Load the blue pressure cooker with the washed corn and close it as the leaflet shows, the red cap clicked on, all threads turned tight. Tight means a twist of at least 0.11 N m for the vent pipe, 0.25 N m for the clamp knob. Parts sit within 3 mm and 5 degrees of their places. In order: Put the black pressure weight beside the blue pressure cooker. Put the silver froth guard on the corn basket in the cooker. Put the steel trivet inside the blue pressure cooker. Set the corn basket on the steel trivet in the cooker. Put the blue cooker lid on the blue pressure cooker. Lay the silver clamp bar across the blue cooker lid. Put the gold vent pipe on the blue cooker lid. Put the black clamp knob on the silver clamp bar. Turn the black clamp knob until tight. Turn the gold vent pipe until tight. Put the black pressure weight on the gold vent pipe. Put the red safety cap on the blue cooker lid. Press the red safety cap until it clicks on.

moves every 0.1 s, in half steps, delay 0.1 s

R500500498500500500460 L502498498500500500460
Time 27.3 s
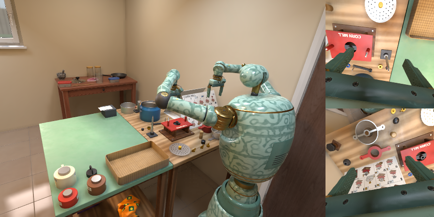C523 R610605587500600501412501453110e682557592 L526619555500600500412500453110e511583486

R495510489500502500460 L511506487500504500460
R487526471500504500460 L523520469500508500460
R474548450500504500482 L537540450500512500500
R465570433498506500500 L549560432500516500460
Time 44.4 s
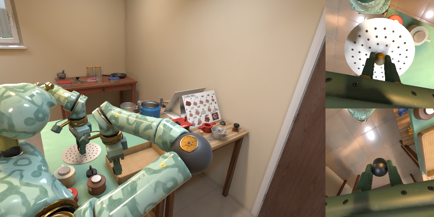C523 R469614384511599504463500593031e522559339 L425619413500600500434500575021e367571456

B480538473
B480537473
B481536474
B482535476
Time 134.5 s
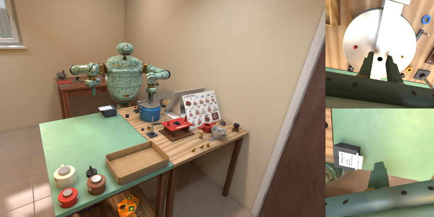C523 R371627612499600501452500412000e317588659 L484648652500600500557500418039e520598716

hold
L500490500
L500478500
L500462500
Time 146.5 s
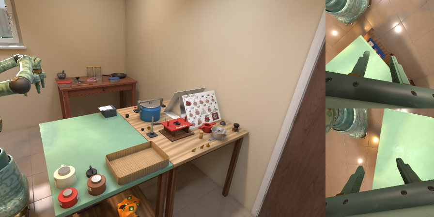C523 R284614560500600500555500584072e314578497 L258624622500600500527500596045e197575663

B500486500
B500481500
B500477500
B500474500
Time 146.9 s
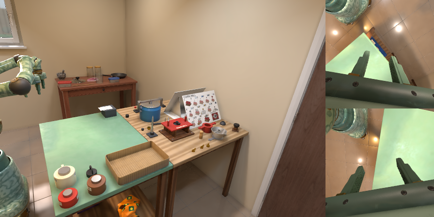C523 R288614554500600500555500584072e318578492 L262624616500600500527500596045e201575658

B501471500
B501467500
B500464500
B500461500
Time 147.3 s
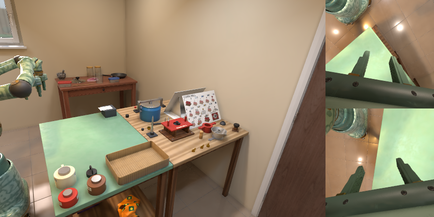C523 R296614544500600500555500584072e325578482 L270624605500600500527500596045e209575648

B500457500
B501454501
B501451501
B501449500
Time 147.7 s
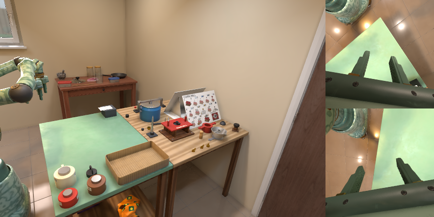C523 R307614528500600500554500584072e336578467 L281624589500600500527500596045e220575633

B500446500
B500444500
B501442500
B501441500
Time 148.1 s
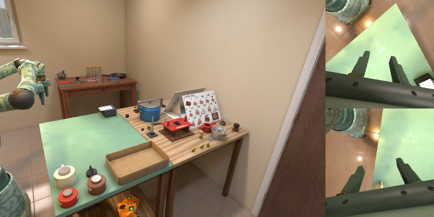C523 R320614511500600500554500584072e350578448 L294624573500600500527500596045e234575614

B500439500
B500438500
B501437500
B501436500
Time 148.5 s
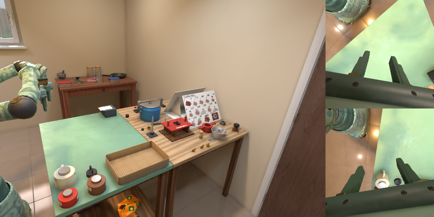C523 R338614486500600500554500584072e366578426 L312624548500600500527500596045e250575592

B501435500
B501434500
B501435500
B501435501
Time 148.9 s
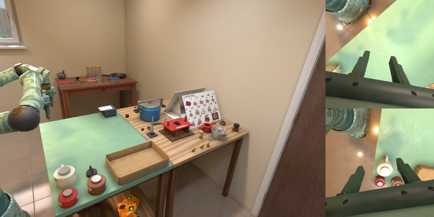C523 R355614463500600500554500584072e384578403 L329624525500600500527500596045e267575569

B500435500
B500436500
B501437500
B501438500
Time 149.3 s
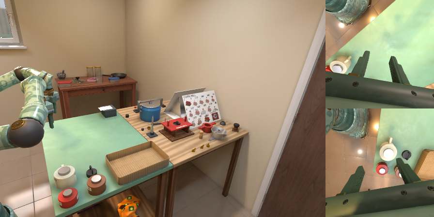C523 R372614440500600500554500584072e401578380 L346624502500600500527500596045e284575546

B501439500
B501441500
B500443500
B500445500
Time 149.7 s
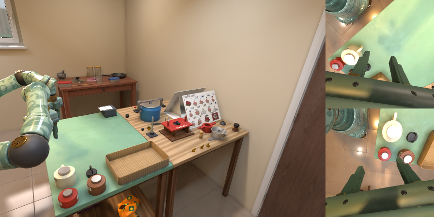C523 R388614419500600500554500584072e417578358 L362624480500600500527500596045e300575524

B501447501
B501450501
B500452500
B500455500
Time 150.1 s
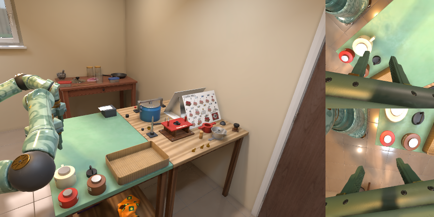C523 R402614400500600500554500584072e431578340 L376624462500600500526500596045e314575505

B501458500
B501461500
B500464500
B500468500
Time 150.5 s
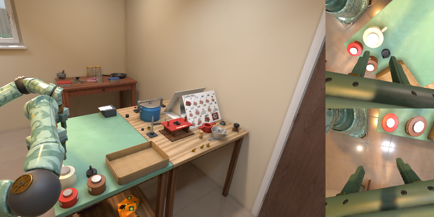C523 R413614386500600500554500584072e442578324 L387624447500600500526500596045e325575490

B500472500
B500475500
B501478500
B501482500
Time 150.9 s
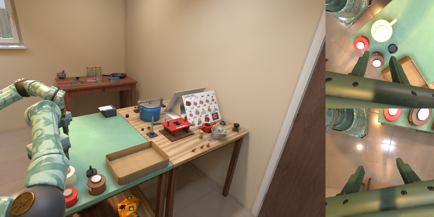C523 R420614376500600500554500584072e450578314 L394624437500600500527500596045e333575479

B500487500
B500491500
B500494500
B500497501
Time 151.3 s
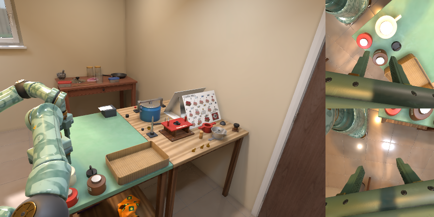C523 R423614372500600500554500584072e454578309 L397624433500600500527500596045e337575474

B500497504
B500493511
B500488518
B501483524
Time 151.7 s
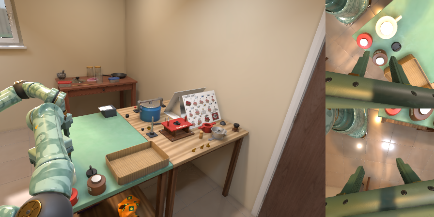C523 R424614372500600500552500585072e456578309 L396624433500600500524500597045e336575473

B501479531
B501474538
B501470543
B502466549
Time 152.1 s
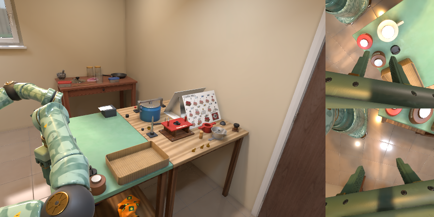C523 R427614374500600500543500590072e464578314 L393624432500600500514500599045e330575466

B502463554
B503459559
B503456564
B504453568
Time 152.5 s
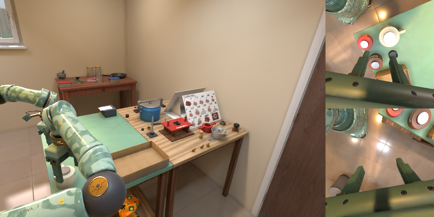C523 R432614378500600500527500596072e478578325 L389624429500600500497500600045e320575453

B504451572
B504449575
B504447578
B505445580
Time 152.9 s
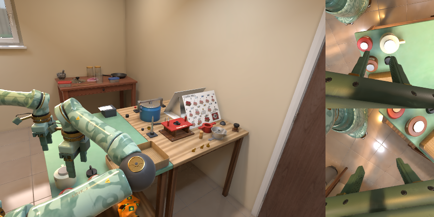C523 R437614385500600500505500600072e493578343 L383624425500600500475500597045e311575433

B505444581
B505443582
B505443583
B505443583
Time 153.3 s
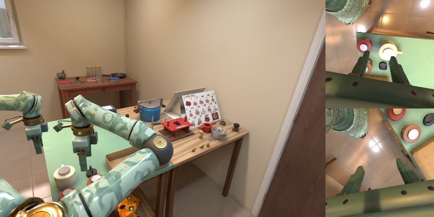C523 R440614393500600500480500598072e505578366 L379624418500600500451500587045e307575408

B505443582
B505444581
B505446579
B504448576
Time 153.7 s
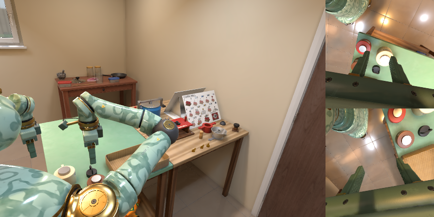C523 R442614402500600500456500590072e511578393 L376624411500600500431500572045e309575383

B504449574
B504451571
B503454567
B503457562
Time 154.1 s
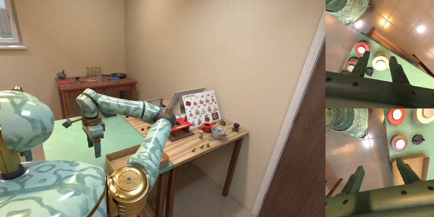C523 R441614410500600500437500578072e511578417 L375624404500600500416500555045e316575362

B503460557
B502464553
B502468547
B502472541
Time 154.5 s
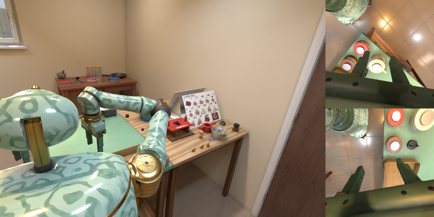C523 R440614416500600500424500566072e507578436 L375624399500600500408500540045e325575346

B501476535
B500480529
B500484523
B500489516
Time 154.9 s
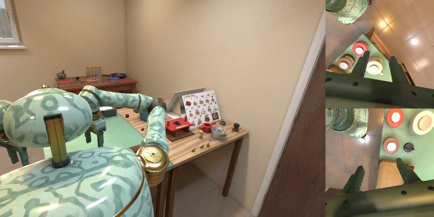C523 R438614420500600500418500557072e502578447 L376624396500600500405500530045e332575338

B500494509
hold
B501497499
B501492498
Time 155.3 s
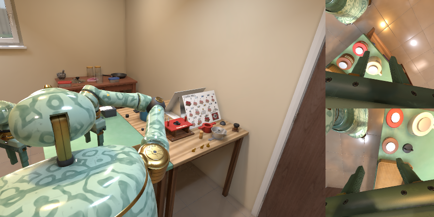C523 R437614420500600500417500556072e501578450 L376624395500600500404500528045e334575335

B500487498
B500482497
B501477497
B501473497
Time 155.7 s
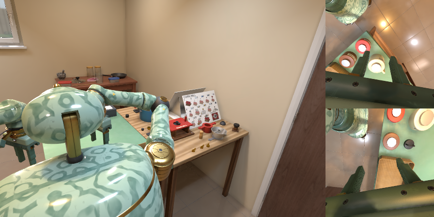C523 R443614424500600500417500556072e506578453 L381624400500600500404500529045e338575340

B501469496
B501465495
B501461494
B501457494
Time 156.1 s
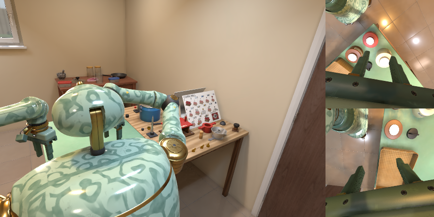C523 R456614433500600500418500557072e518578461 L394624409500600500405500530045e349575349

B502453494
B502450493
B501447492
B501444492
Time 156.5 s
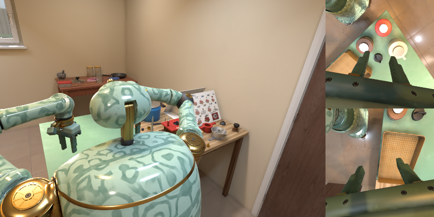C523 R476614446500600500419500559072e538578472 L413624424500600500405500532045e366575364

B502442492
B502440492
B502438491
B502436491
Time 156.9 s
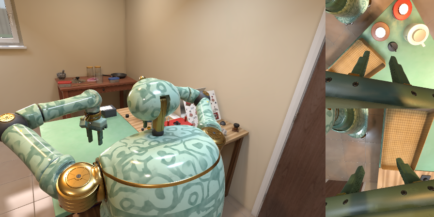C523 R500614462500600500421500561072e562578485 L436624440500600500406500534045e388575381

B501435491
B501435491
B502435490
B502434491
